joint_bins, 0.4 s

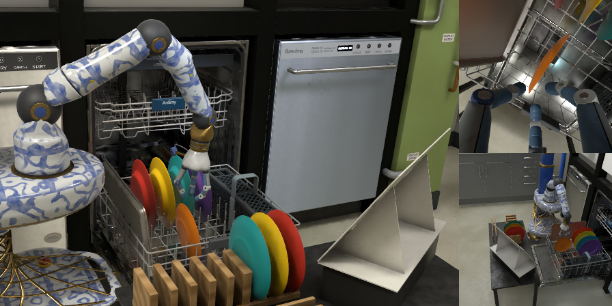R joints 9 53 16 98 -20 40 18, 508 29 468, -13 0 -99, 99 1 -13, 33, tips 0 -25 147, 21 12 147, -21 13 146. Torso joints 239. Base. Camera -203 -1510 1264, 45 82 -36, 89 -46 6

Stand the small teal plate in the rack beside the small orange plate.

160 101 128 142 129 141 98 61 128 127 128 128 128 128 128 128 128 128 128 128 128
